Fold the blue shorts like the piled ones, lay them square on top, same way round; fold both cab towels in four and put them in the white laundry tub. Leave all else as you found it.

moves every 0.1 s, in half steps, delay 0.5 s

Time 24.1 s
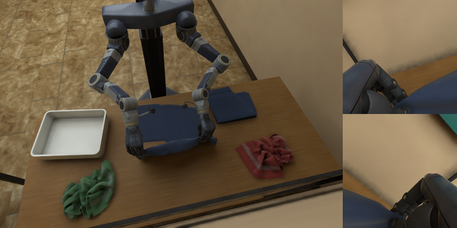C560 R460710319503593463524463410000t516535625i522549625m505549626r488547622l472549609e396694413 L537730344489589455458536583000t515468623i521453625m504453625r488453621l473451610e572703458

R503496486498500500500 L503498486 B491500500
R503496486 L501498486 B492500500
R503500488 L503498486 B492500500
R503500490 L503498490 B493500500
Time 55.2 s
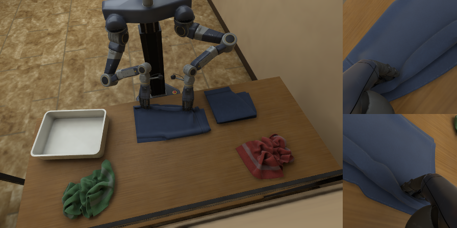C560 R456761430501599513492513401096t515488623i521606624m504607625r488607622l472603603e387740459 L519761427501599514508486599096t515512623i521394624m504393625r487393622l472396602e584689489

R500494518 L500494520
R498496518 L500494518m500501500
R498496518 L498496518e505492508
hold
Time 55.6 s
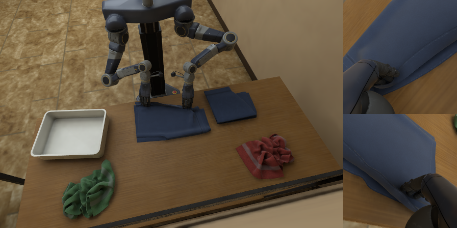C560 R456761435501599513492513401096t515488623i521606624m504607625r488607622l472603603e388742461 L519761431501599513508486599096t515512623i521394624m504393625r487393622l472396602e585689492

R500498504 L498498504
hold
hold
hold
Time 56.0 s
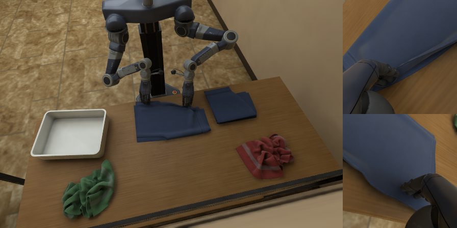C560 R456760439501599514492514401096t515488623i521606624m504607625r488607622l472603603e389742461 L519760435501599514508486599096t515512623i521394624m504393625r487393622l472396602e586689495

hold
hold
hold
hold
hold
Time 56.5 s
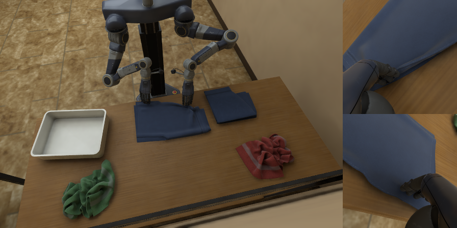C560 R457760440501599514492514401096t515488623i521606624m504607625r488607622l472603603e390743461 L519760436501599514508486599096t515512623i521394624m504394625r487393622l472396602e587688496

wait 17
R498496502e498492496 L500496502
R498484502e498482496 L500484502e500484500
R500470502e500468498 L498468502e500468500
R500456502e502460498 L498456502e500458500
R500446502e506458495 L500446502e500452500
R500450502e504458494 L500448502e500454500
R498460502e500460500 L498458500e500460500
R498462502e498462502 L498462502e500462498
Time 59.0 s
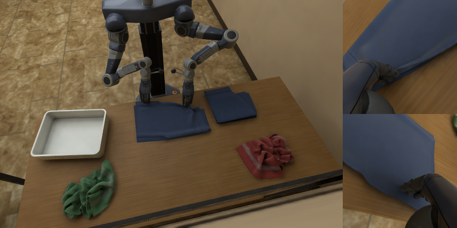C560 R456758439501599514492514401096t515488623i521606624m504607625r488607622l472603603e389741461 L519758436501599514508486599096t515512623i521394624m504394625r487393622l472396602e587687496

R498460502e500460500 L498462502e500462500
R500460502e500460500 L500462502e500462500
R500462502e498460502 L500462502e500462500
R500470502e494460505 L500470502e498466498
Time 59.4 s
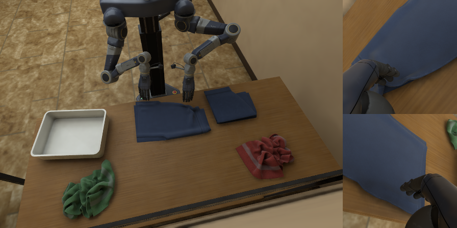C560 R457749440501599513492514401096t515488623i521606624m504607625r488607622l472603603e390731460 L519748436501599514508486599096t515512623i521394624m504394625r487393622l472396602e587676496

R498486502e494474505 L498484502e498480498
hold
hold
hold
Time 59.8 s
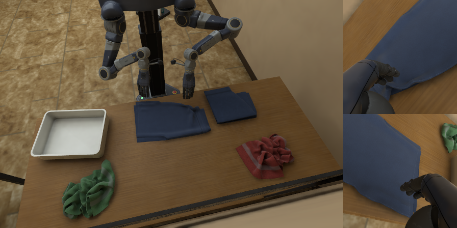C560 R457739439501599514492514401096t515488623i521606624m504607625r488607622l472603603e390723460 L519739436501599514508486599096t515512623i521394624m504394625r487393622l472396602e587668496

hold
L500498502
B501499503
B506495513
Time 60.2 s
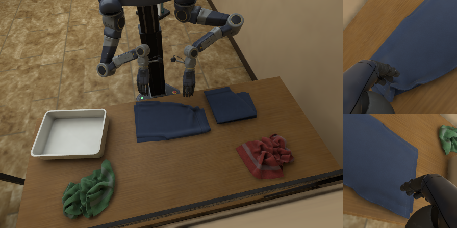C560 R457735440501599514492514401096t515488623i521606624m504607625r488607622l472603603e389717461 L519735436501599514508486599096t515512623i521394624m504394625r487393622l472396602e587663496

R498498500 B513489528
B519483541
B524479552
B528476561
